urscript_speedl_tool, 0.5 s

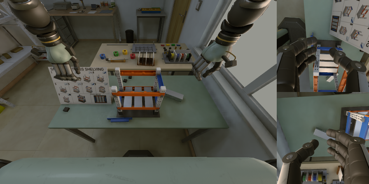R 298 296 339, 0 100 0, -100 0 -3, 17, tips 0 -18 145, 23 16 146, 0 16 147, -23 16 147. L -299 298 342, 0 100 1, 2 -1 100, 26, tips 0 23 145, 23 -21 147, 0 -21 147, -23 -22 146. Base. Head 0 52. Camera 1418, 0 79 62, 100 0 0

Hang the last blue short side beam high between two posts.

speedl(in_tool([-0.001, 0.001, 0.000, 0.00, 0.00, 0.00]), a=5) # right
rq_move(221) # right
set_thumb([0.000, 0.000, 0.000]) # right
set_index([0.000, 0.000, 0.000]) # right
set_middle([0.000, 0.000, 0.000]) # right
set_ring([0.000, 0.000, 0.000]) # right
speedl(in_tool([-0.031, -0.018, 0.058, -0.04, 0.00, 0.00]), a=5) # left
rq_move(202) # left
set_thumb([0.000, 0.000, 0.000]) # left
set_index([0.000, 0.000, 0.000]) # left
set_middle([0.000, 0.000, 0.000]) # left
set_ring([0.000, 0.000, 0.000]) # left
set_base([0.000, 0.000, 0.000])
set_head([0.00, 0.00])
